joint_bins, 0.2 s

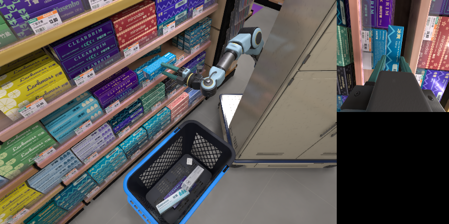R joints -5 34 47 82 -111 88 15, 823 56 745, 82 -57 -7, 5 -5 100, 40. Torso joints 79. Camera 792 799 1402, 1 -59 -81, -100 0 -1

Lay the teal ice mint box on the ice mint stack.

128 128 128 128 128 128 127 116 128
